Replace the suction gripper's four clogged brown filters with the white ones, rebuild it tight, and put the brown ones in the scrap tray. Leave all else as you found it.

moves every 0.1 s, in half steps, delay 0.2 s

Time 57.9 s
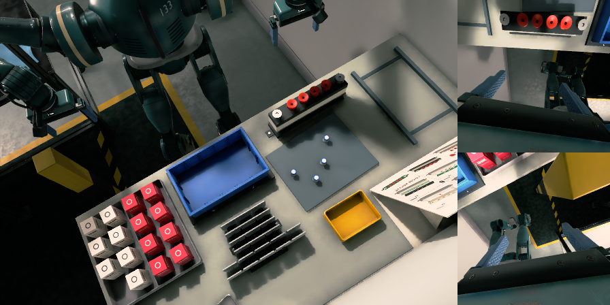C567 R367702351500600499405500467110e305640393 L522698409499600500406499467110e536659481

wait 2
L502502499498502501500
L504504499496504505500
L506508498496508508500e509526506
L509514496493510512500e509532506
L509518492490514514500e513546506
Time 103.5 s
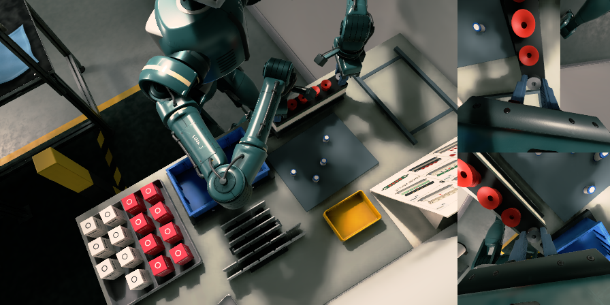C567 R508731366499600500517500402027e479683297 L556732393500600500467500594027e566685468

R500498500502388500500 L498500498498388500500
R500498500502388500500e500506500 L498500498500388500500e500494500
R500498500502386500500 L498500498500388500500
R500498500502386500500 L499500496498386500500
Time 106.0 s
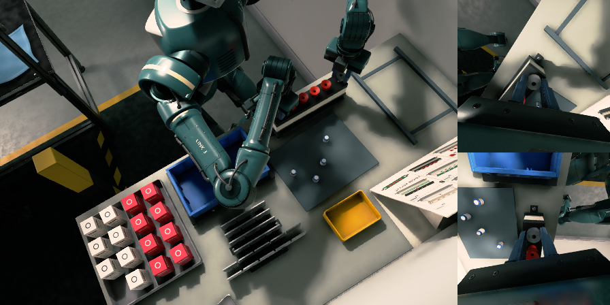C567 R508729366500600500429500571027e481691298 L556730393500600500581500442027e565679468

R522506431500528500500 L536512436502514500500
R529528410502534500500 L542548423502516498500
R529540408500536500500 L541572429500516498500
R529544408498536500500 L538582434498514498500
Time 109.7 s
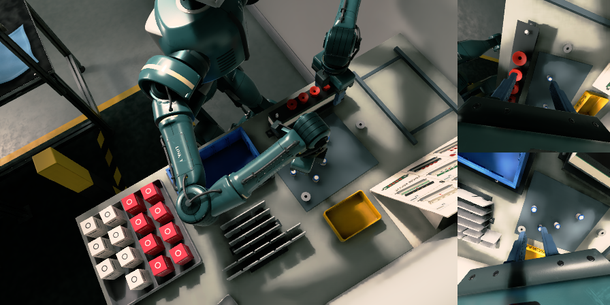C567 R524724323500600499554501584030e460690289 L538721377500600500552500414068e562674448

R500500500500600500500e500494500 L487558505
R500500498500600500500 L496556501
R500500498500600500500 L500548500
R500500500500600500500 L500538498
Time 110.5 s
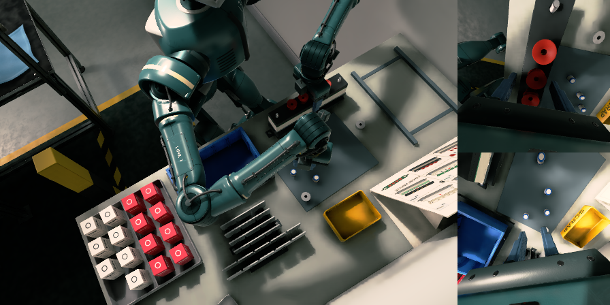C567 R524724323500600500593500463030e460689289 L531737379500600500549500413068e563682448

hold
hold
hold
L502502500
L502504502500500500460
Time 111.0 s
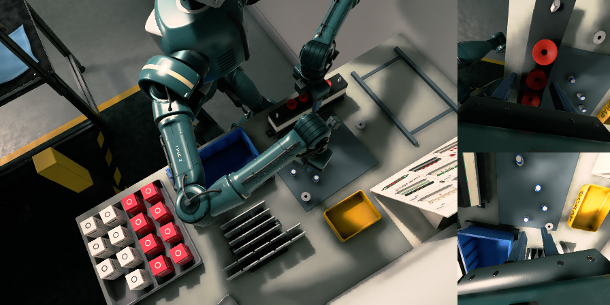C567 R524724323500600500580500440030e460688289 L531737380500600500549500413068e563682448

L502504502500500500460
L500502500500500500460
L500500500500500500460
L500500500500500500460
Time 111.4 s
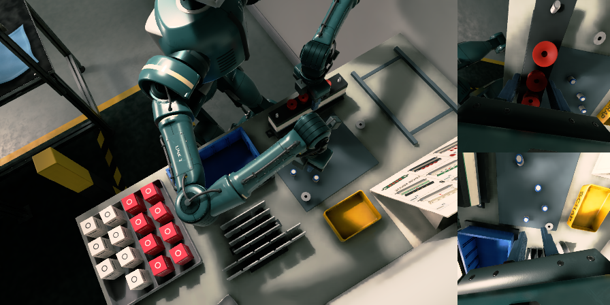C567 R524724323500600500580500440030e460688289 L532737380500600500549500413048e563682448

L500500500500500500490
L500500500500500500490
L500500500500500500490
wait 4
L500488500
L500478500
L500480500
L500490500
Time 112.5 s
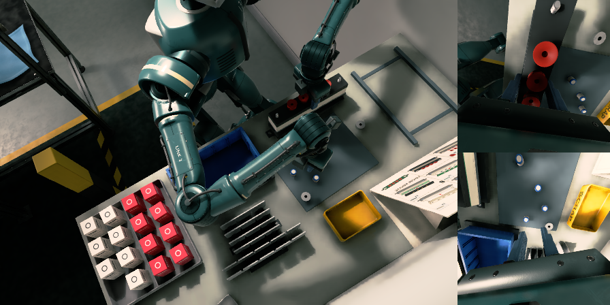C567 R524724323500600500580500440030e460688289 L531736380500600500549500413048e563682448

hold
hold
hold
L500482500
L500466500
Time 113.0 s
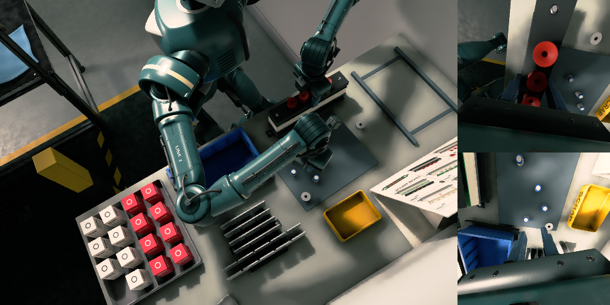C567 R524724323500600500580500440030e460688289 L532734380500600500549500413048e563681448

L500460500
R498500508500502500500 L504462499
R495504544500510500500 L530464504
R493510584500520500500 L559468510
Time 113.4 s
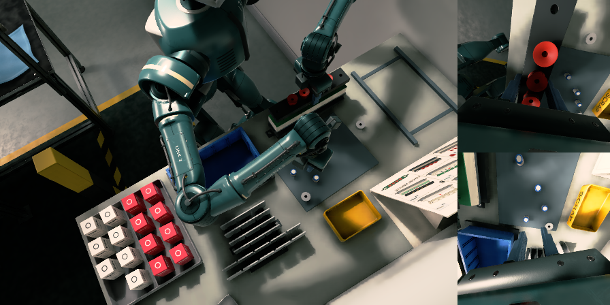C567 R524724323500600500580500440030e460688289 L532728380500600500548500413048e563677449

R493512605500524500500 L584482517e507494538
R490512608500524500500 L598494518e507500538
R489510606500524500500 L603502517e505506534
R491510606500524500500e568494534 L603506517e505510527
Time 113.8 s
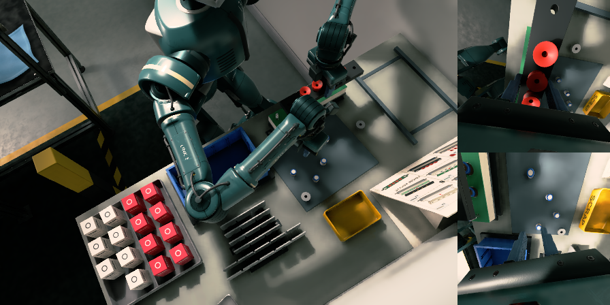C567 R522726340500600500571500429030e470689292 L545723382500600500548500413048e564676456

R491510602502524500500 L600518518e504514519
R491510594502522500500 L596532518e503516513
R491510574502518500500 L593544517
R496506550502512500500 L593546515500500500500
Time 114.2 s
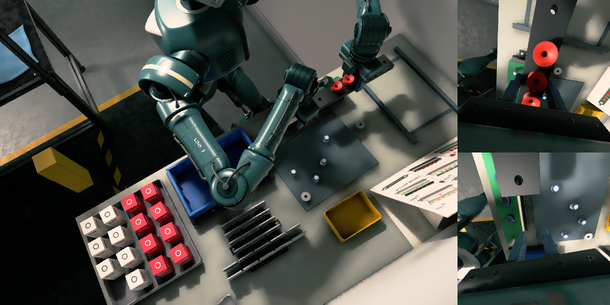C567 R521729363500600500557500418030e485688301 L567726385500600500548500412048e565680461

R499502526500506500500 L591546516
L587548514
L579548512
R498500498502500500500 L565546509500500498500
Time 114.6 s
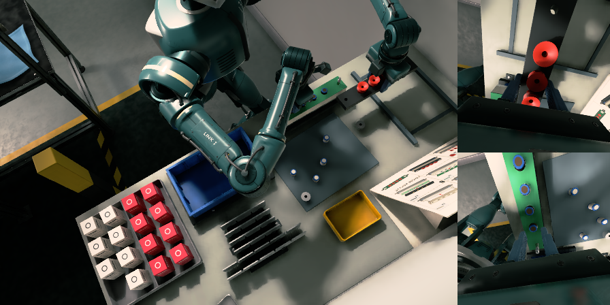C567 R520730372500600499551500414030e490688305 L587736389499600500548500413048e566685460

L538542506
L512534500
L500520498
hold
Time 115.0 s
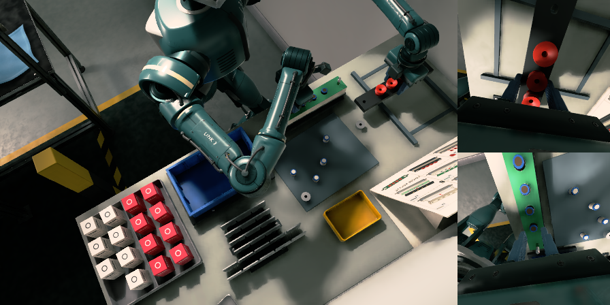C567 R520730372500600500551500414030e489689305 L599746390500600500548500413048e565690458

hold
hold
hold
hold
L498496500
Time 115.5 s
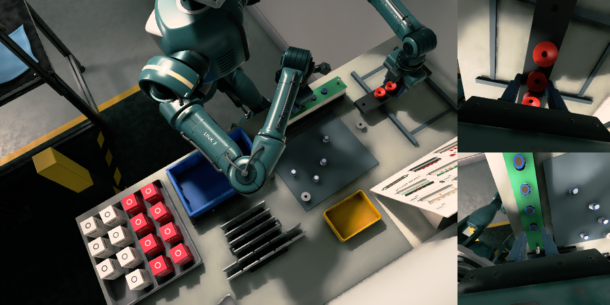C567 R520730372500600500551500414030e489689305 L599748390500600500548500413048e565691458

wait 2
L500498500
hold
R500502500
R500514502
R500530502
R500534500
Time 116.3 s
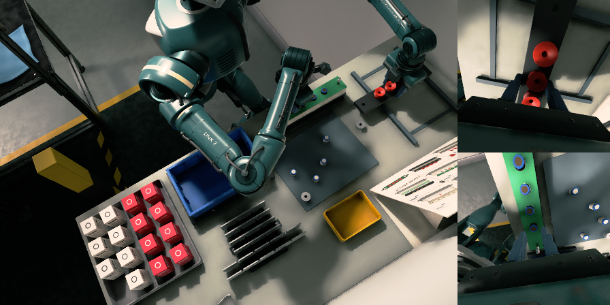C567 R520730372500600500551500414030e489689305 L598747390500600500548500413048e565691458

R500530500
R500518500
hold
hold
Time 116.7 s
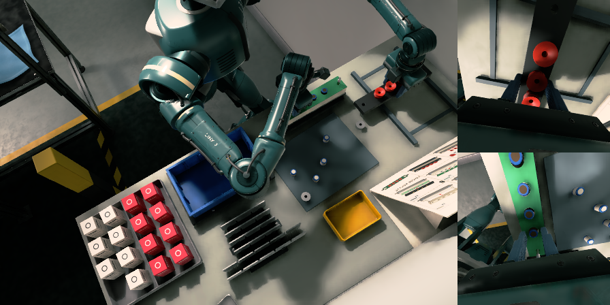C567 R520737372500600500551500414030e489693304 L598748390500600500548500413048e565691458

R500498500500500500470
hold
R500500500
hold
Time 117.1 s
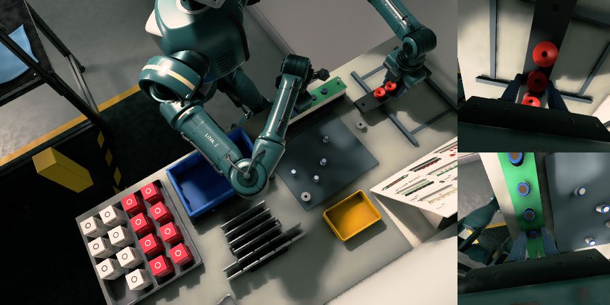C567 R520737372500600500551500414020e489693304 L598748390500600500548500413048e565691458

hold
hold
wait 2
R500482500
R501464494
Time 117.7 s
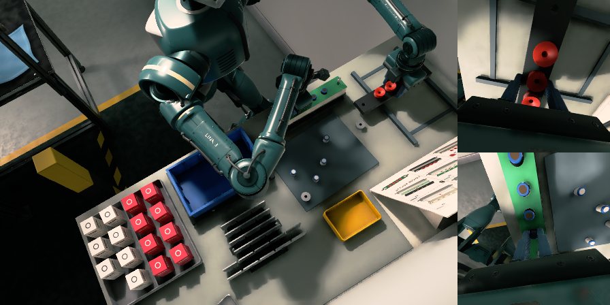C567 R520737372500600500551500414016e489693304 L598748390500600500548500413048e565691458

R510464469
R520474441
R527492418500502500500
R531506406
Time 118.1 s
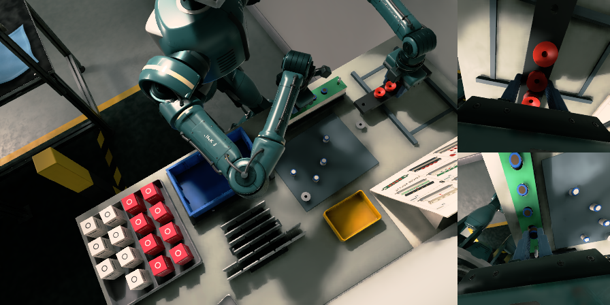C567 R521731368500600500551500414016e485690301 L598748390500600500548500413048e565691458

R532514402
R533514401e454500474
R533516401498502500500
R534516403
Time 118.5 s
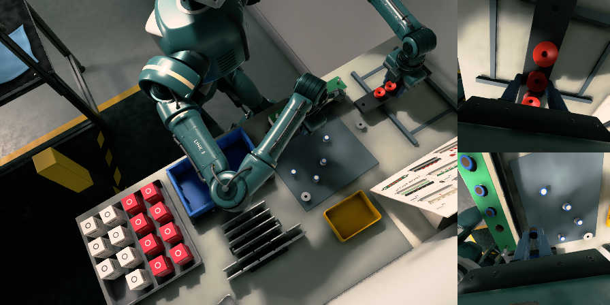C567 R528732348499600501550501413016e475691295 L598748390500600500548500413048e565690458

R532516402
R533516401498502498500
R533516401
R532516402
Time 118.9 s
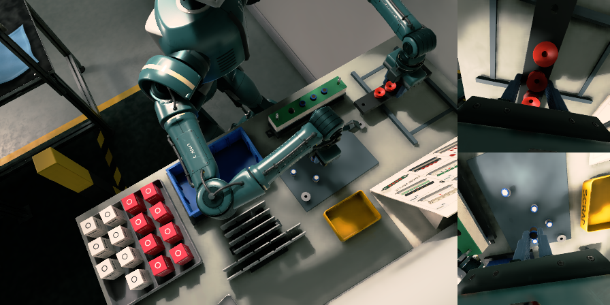C567 R534735329499600501549501413016e470692292 L598748390500600500548500413048e565690458

R532514402
R534514403498502500500
R533514407
R530514414
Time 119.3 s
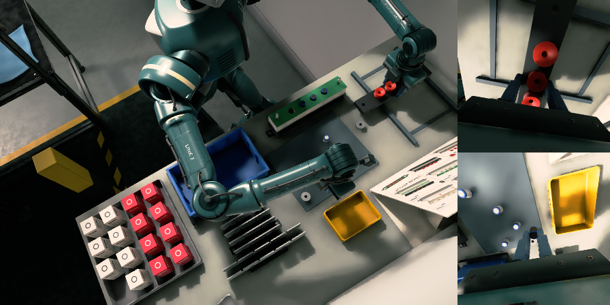C567 R541738308500600501549501413016e468693292 L598748390500600500548500413048e565690458

R522510433
R515506454e515494507
R509502477e507494504
Re502494500
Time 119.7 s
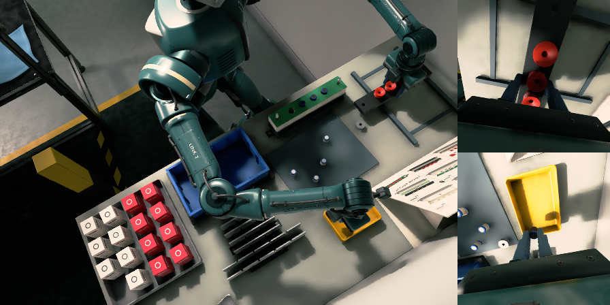C567 R547741289500600501548501412016e473693294 L598748390500600500548500413048e565690458

hold
R502498502
hold
hold
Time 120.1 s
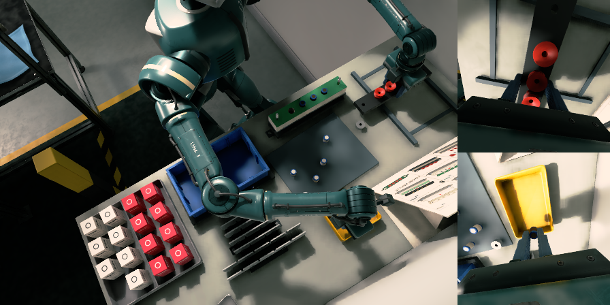C567 R548741287500600500548500412016e473692294 L598748390500600500548500413048e565690458

R500500500
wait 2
R501526504
R501552506
R499556504
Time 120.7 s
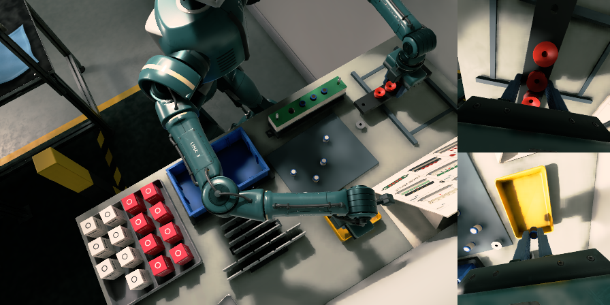C567 R548743287500600500548500412016e473693294 L598747390500600500548500413048e565690458

R500540500500500500510
R500520500500500500509
hold
hold
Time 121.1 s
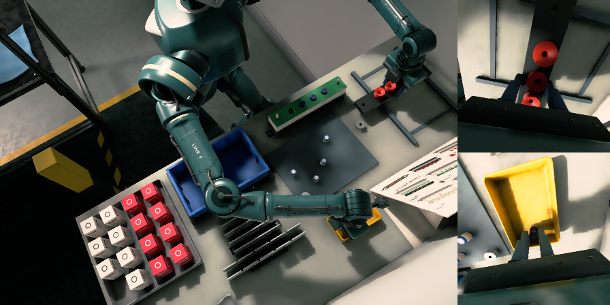C567 R548752288500600500548500412025e473697295 L598748390500600500548500413048e565690458

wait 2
R500472500
R496446507500500500511
R487442534
R474458566
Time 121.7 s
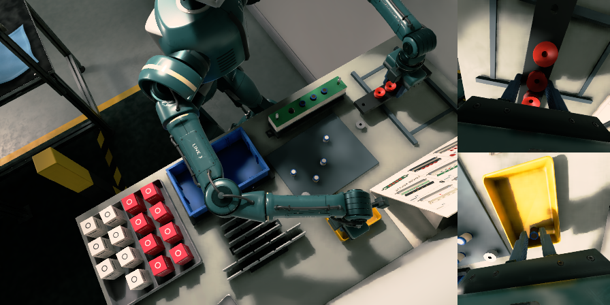C567 R548748288500600500548500412025e473695294 L598748390500600500548500413048e565690458

R464478587
R460494596e474496489
R458508597
R460512594
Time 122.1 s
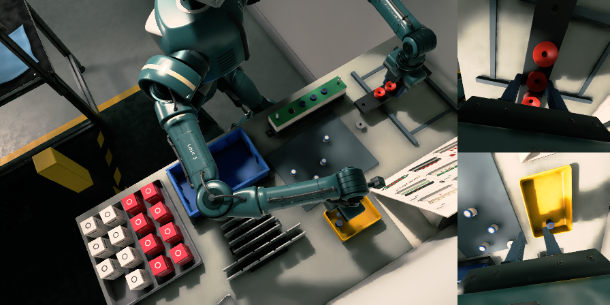C567 R542741302500600500548500412036e468693292 L598748390500600500548500413048e565690458

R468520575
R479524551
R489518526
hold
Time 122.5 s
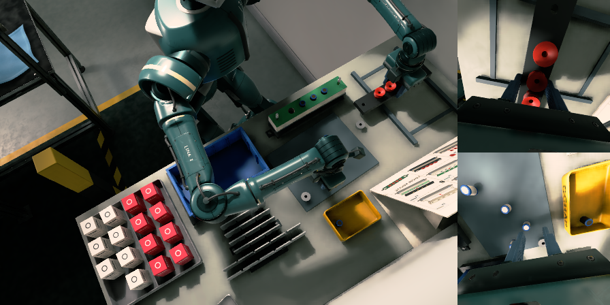C567 R536743318500600499548499412036e466695291 L598747390500600500548500413048e565690458

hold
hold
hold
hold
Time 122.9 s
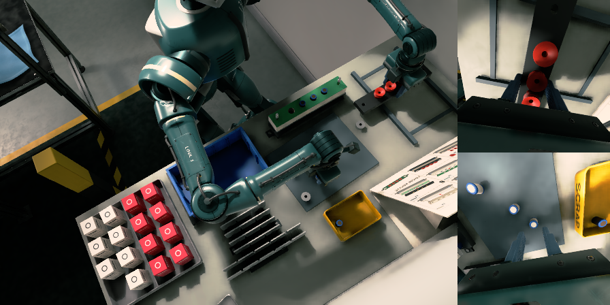C567 R534745322500600500548500412036e466696291 L598748390500600500548500413048e565690458

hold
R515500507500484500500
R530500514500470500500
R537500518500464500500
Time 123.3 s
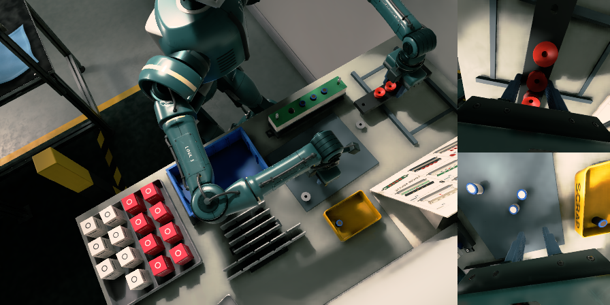C567 R534746322500600500549500413036e467696292 L598748390500600500548500413048e565690458

R531500517500460500500
R518500510500436498500
R505500503500420498500e502494500
R500500500500442500500
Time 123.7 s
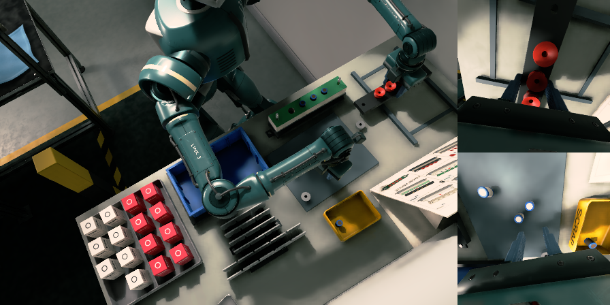C567 R541746325499600500572500431036e474696295 L598748390500600500548500413048e565690458

hold
R500500500500496500500
hold
hold
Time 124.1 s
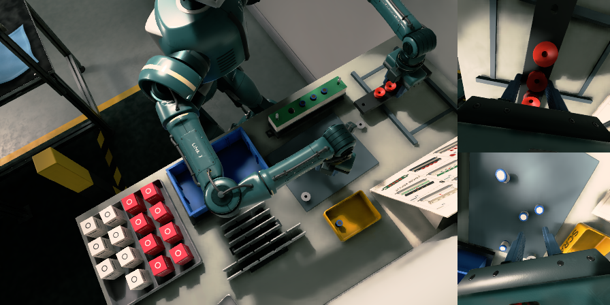C567 R542746325500600500591500459036e474695295 L598748390500600500548500413048e565690458

hold
hold
R510500510500512500500
R525500519500524500500
R530500524500530500500
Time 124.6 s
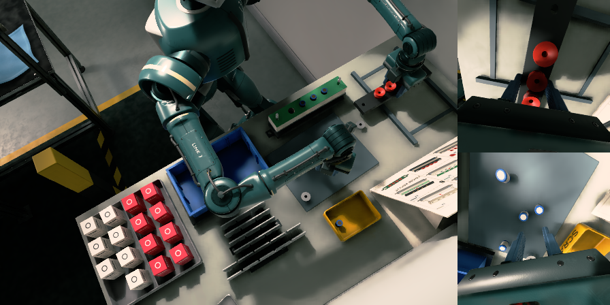C567 R542746326500600500590500456036e474695295 L598748390500600500548500413048e565690458

R530500522500530500500
R526500522500526500500
R523500519500528500500
R514500511500548500500
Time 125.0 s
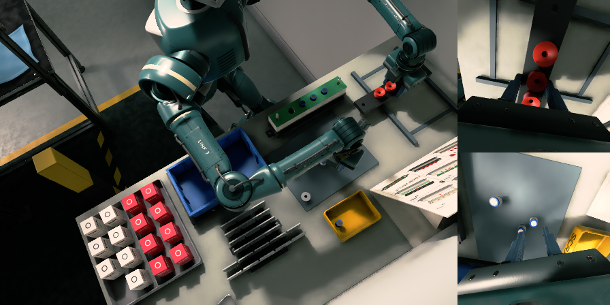C567 R549746331499600500579500438036e481696299 L598748390500600500548500413048e565690458

R505500503500570498500
R500500500498580498500e500500500
R498500500498576500500
R500500500500548500500
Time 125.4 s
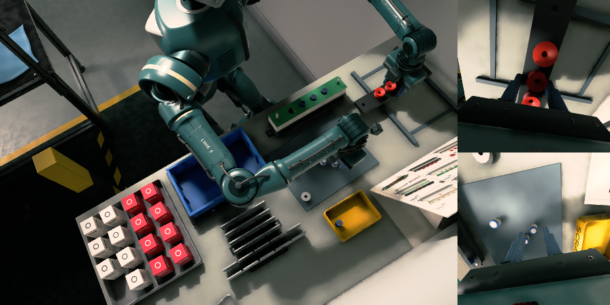C567 R551746332500600500543500410036e483697300 L598747390500600500548500413048e565690458

R500500500
hold
R500498500500500500500
hold
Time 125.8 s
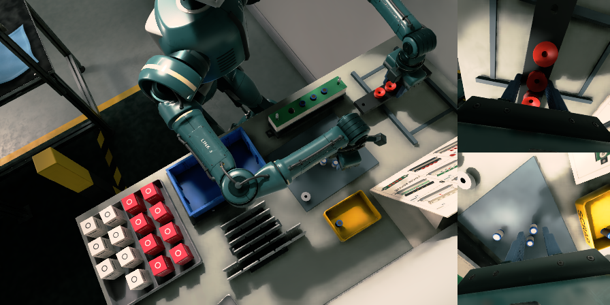C567 R551746332500600500523500403036e483697300 L598748390500600500548500413048e565690458

R500500500
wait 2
R498514500
R498526500
R498530502
R500524502
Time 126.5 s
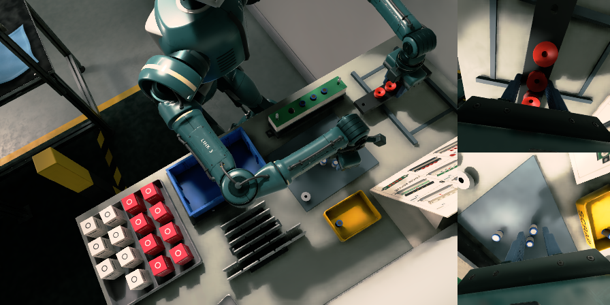C567 R551748332500600500523500403036e483697300 L598748390500600500548500413048e565690458

R500512500
R500504500
hold
R500500500500500500464
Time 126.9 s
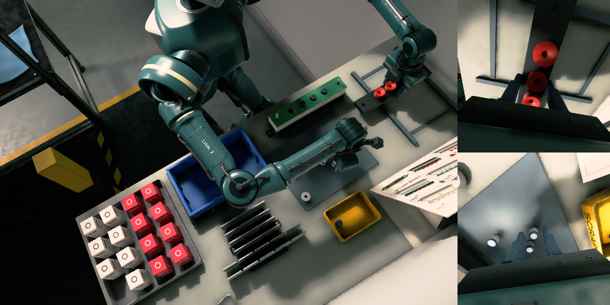C567 R550752332500600500523500403036e483700301 L598748390500600500548500413048e565690458

hold
hold
hold
hold
hold
